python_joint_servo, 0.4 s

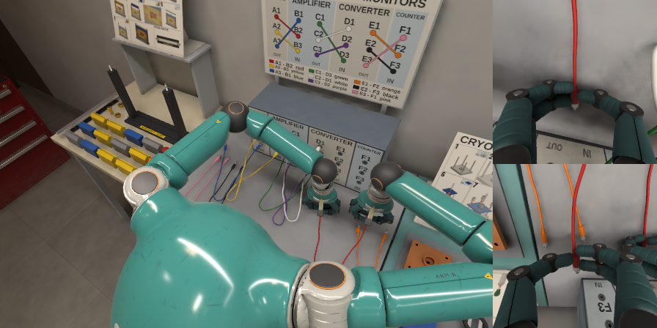R joints 95 84 -66 127 87 -81 -29, 442 -237 63, 11 2 -99, -11 99 1, 4, tips 0 -11 128, 12 9 130, -12 13 130. L joints 121 24 -93 94 86 -73 25, 443 -91 -1, 13 0 -99, -30 95 -4, 4, tips 0 11 128, 12 -9 129, -12 -10 130. Torso joints 378. Base. Camera -114 -258 868, 52 43 -74, 55 -83 -10
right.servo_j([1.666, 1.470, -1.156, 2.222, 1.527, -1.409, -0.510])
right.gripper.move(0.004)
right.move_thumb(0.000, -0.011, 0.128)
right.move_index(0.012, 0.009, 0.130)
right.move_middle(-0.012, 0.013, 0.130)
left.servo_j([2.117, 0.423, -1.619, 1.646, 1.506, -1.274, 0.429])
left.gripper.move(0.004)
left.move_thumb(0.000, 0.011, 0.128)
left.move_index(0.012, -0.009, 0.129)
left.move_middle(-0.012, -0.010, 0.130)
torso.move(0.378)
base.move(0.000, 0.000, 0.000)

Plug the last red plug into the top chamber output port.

right.gripper.move(0.000)
right.move_thumb(0.000, -0.002, 0.124)
right.move_index(0.012, 0.001, 0.126)
right.move_middle(-0.012, 0.006, 0.127)
left.servo_j([2.119, 0.423, -1.618, 1.648, 1.508, -1.277, 0.430])
left.gripper.move(0.000)
left.move_thumb(0.000, -0.001, 0.121)
left.move_index(0.012, 0.000, 0.125)
left.move_middle(-0.012, 0.002, 0.124)
